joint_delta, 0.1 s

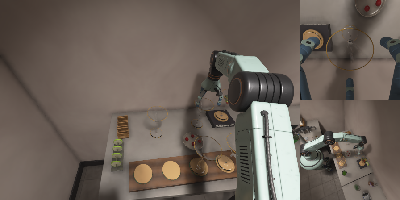R joints 15 47 56 1 73 -76, 625 -167 224, 0 -1 -100, 49 87 -1, 126, tips 0 -71 147, 61 35 147, -61 35 147. Torso joints 311. Base. Camera 53 204 751, 75 -6 -66, -8 -100 0

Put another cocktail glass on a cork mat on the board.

R501511494505496502501t500499500i500499500m500500500
